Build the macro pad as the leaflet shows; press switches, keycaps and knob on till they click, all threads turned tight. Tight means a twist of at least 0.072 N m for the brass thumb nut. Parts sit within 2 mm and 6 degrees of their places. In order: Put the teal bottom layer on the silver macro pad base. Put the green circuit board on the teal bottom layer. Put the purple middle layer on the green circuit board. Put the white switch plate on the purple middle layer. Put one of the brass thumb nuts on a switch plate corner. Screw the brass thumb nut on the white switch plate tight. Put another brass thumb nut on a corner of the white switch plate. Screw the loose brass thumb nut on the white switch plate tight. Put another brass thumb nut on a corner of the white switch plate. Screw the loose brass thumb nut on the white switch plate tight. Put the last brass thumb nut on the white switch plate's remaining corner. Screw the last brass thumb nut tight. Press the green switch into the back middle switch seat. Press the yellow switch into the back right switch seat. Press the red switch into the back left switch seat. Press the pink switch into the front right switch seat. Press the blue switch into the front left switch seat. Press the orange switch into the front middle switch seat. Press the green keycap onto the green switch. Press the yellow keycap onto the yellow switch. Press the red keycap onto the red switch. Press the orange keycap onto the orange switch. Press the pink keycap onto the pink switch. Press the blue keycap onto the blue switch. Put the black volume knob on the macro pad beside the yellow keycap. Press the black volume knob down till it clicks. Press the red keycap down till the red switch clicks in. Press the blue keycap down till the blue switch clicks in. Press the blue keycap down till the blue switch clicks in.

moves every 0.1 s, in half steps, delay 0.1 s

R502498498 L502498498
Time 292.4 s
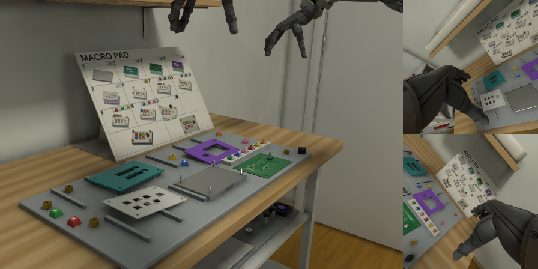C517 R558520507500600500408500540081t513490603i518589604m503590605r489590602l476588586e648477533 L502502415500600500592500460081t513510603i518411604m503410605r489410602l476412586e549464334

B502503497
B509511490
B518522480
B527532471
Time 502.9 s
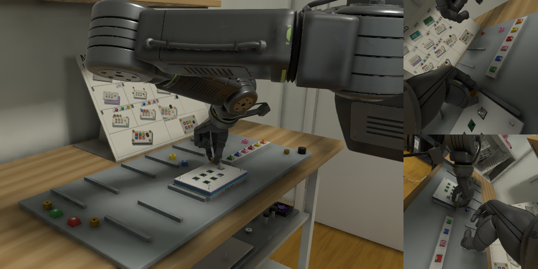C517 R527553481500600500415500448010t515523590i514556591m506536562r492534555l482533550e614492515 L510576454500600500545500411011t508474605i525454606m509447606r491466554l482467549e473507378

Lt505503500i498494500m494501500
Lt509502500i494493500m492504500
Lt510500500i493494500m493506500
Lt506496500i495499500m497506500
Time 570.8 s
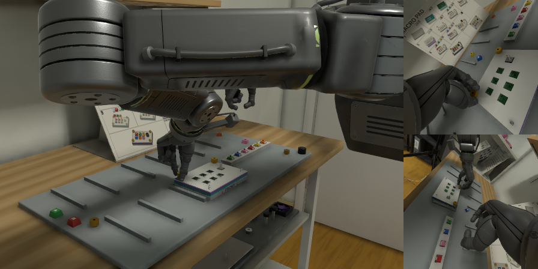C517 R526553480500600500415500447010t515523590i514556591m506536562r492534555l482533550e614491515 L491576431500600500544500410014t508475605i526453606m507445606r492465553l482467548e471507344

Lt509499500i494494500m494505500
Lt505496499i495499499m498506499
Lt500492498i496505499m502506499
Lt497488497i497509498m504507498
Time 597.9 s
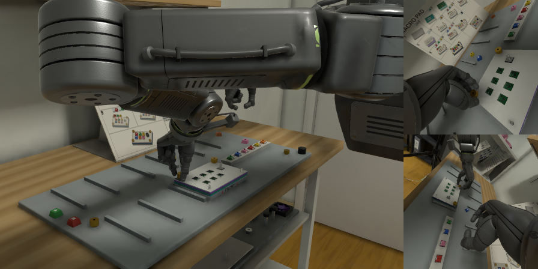C517 R526553480500600500415500447010t515523590i514556591m506536562r492534555l482533550e614491515 L491576431500600500544500410017t512477605i524449606m503446605r492466553l482466548e471507344

Lt502493499i496503499m500506499
Lt499488498i497508499m503507498
Lt498487497i497509498m504507497
Lt495491498i499508498m503503499
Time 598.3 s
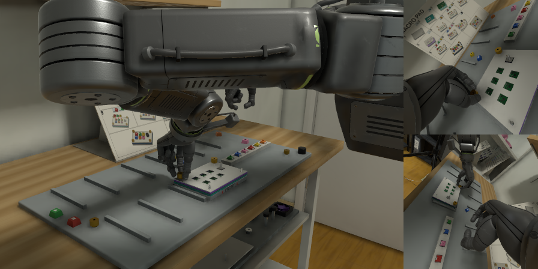C517 R526553480500600500415500448010t515523590i514556591m506536562r492534555l482533550e614491515 L491576431500600500544500410009t517472605i518449605m501453605r492466553l482466548e471507344

hold
Lm502501499
Lt496491497i501508498
Lt496490497m502502499
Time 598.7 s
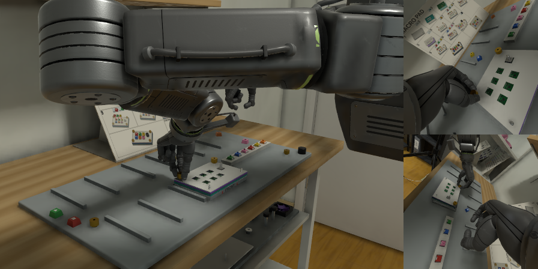C517 R527553480500600500415500448010t515523590i514556591m506536562r492534555l482533550e614491515 L491576431500600500544500410008t514472605i518451605m504452605r492466553l482466548e471507344

Lm502502499
Lt497489497i500508498m502503498
Lm502503498
Li500508498
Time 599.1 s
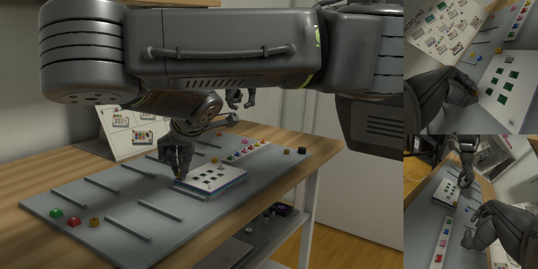C517 R527553480500600500415500448010t515523590i514556591m506536562r492534555l482533550e614491515 L491576431500600500544500410008t511472605i520453606m507450605r492466553l482466548e471507344

Lt501493498i500504499m500503498
Lt500500499i503500500m499498500
Lt499505500i504497500m499495500
Li504497500m499495500
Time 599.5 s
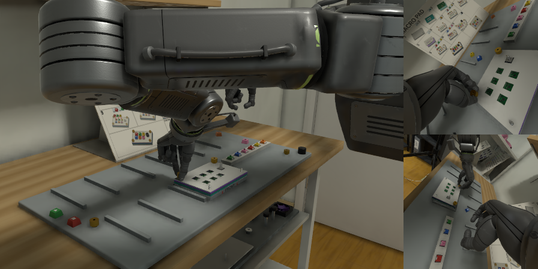C517 R527553480500600500415500447010t515523590i514556591m506536562r492534555l482533550e614491515 L491576431500600500544500410008t509472605i523455606m508449605r492466553l482466548e471507344

Lt501504500i502496500m498497500
Lt503502500i499496500m496500500
Lt505501500i498496500m496502500
Lt499500500i500501500m501500500
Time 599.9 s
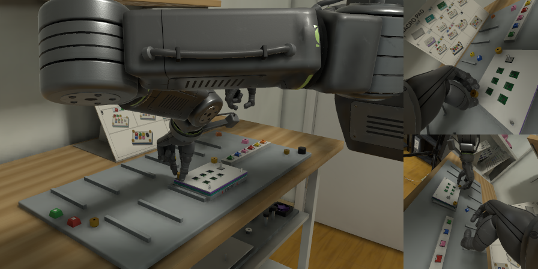C517 R526553480500600500415500447010t515523590i514556591m506536562r492534555l482533550e614491515 L491576431500600500544500410017t509477605i526451605m506445605r492466553l482466548e471507344

Lt500501500i498497500m502499500r500500501
Lt501501500i496495500m501498500r500500502l500500501
hold
Lt502496500i497504500m500502500r500500502l501501502
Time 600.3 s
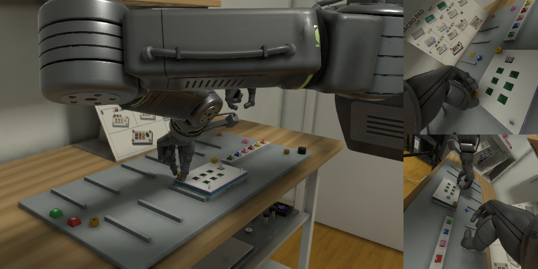C517 R526553480500600500415500447010t515523590i514556591m506536562r492534555l482533550e614491515 L491576431500600500544500410019t510477605i523448605m506444605r492466554l482466548e471507344

Lt501493500m500505500
hold
Lt500494500i499507500m500505500
Lt500499499i500502499m500505500
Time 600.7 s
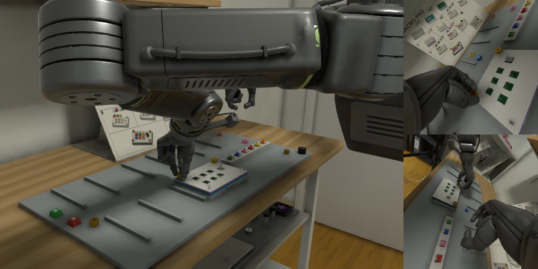C517 R526553480500600500415500448010t515523590i514556591m506536562r492534555l482533550e614491515 L491576431500600500544500410012t512474605i520450606m505448605r492466556l482467550e471507344

Lm500505500
Lt501494498i499505498m500501499
Lt501488497i499507498m500502498r500500498l500500499
Li499507499m500501499l500500498
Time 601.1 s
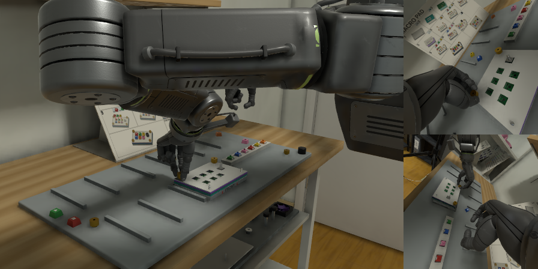C517 R526553481500600500415500448010t515523590i514556591m506536562r492534555l482533550e614491515 L491576431500600500544500410011t512474605i521451605m505451606r492466556l482467550e471507344

Lt501490498m500502499r500500497
Ll500500498
Li498506498m499503499r500500498l500500498
hold
Lt501490497r500500498l500500498
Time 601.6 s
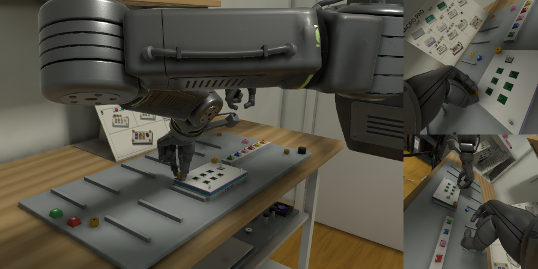C517 R527553480500600500415500448010t515523590i514556591m506536562r492534555l482533550e614491515 L491576431500600500544500410009t512473605i521452606m505450605r492466552l482467547e471507344

Lr500500498l500499498
Lm500503498r500500498
Li498506498r500499498
Lt501489497l500499499
Li498507498
Lt502488497m500504499r499499498l500499499
hold
Ll500500499
Lt501488496r500499499
hold
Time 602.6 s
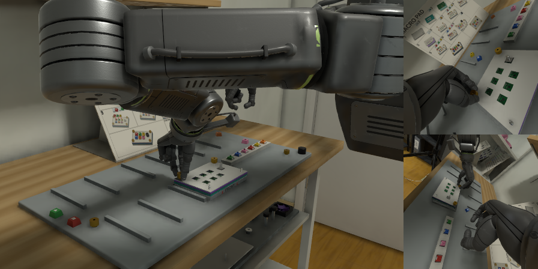C517 R527553480500600500415500448010t515523590i514556591m506536562r492534555l482533550e614491515 L491576431500600500543500410009t513472605i520452606m505450605r491464547l482465543e471507344

hold
Lt500495499i500503499m500502499r500501501l500500501
Lt500504500i503497500m498497500r500501502
Lt501505500m497496500l500500502
Lt502503500i501496500m496498500r500500502
Lt504501500i499496500m496500500r500500502l501501502
Lt505500500i497497500m497502500
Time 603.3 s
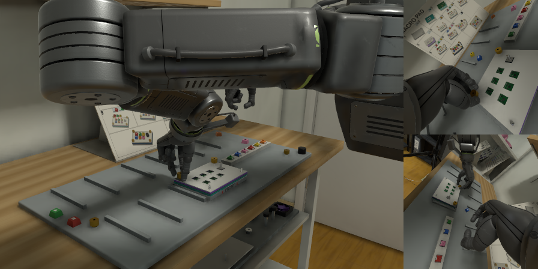C517 R526553480500600500415500447010t515523590i514556591m506536562r492534555l482533550e614491515 L491576431500600500544500410016t513476605i523449606m502447605r491465549l481465545e471507344

Lt504498500m499503500
Lt501495500i497502500m501504500r500500501l500500501
Lt498490499i497507499m503507499
Lt497487497i497510498m504508498
